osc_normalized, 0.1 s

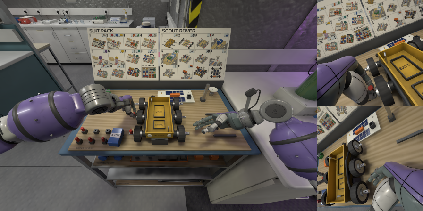R 420 -164 946, -30 90 -32, 71 -2 -70, 76, tips 15 1 124, 24 92 125, 6 92 126, -10 41 66. L 515 114 922, 1 -27 -96, -100 -1 -1, 0, tips 15 -36 124, 17 -57 126, 7 -45 63, -10 -43 57. Base. Head 0 45. Camera 164 0 1324, 71 0 -70, 0 -100 0

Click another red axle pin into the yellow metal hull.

[0.000, 0.000, 0.000, 0.000, 0.000, 0.000, -0.58, 0.000, 0.000, 0.000, 0.000, 0.000, 0.000, 0.000, 0.000, 0.000, 0.000, 0.000, 0.000, 0.000, 0.003, -0.012, 0.010, -0.008, 0.013, 0.99, 0.000, 0.000, 0.000, 0.000, 0.000, 0.000, 0.000, 0.000, -0.007, 0.000, 0.000, 0.000, 0.000, 0.000, 0.000, 0.000, 0.000]
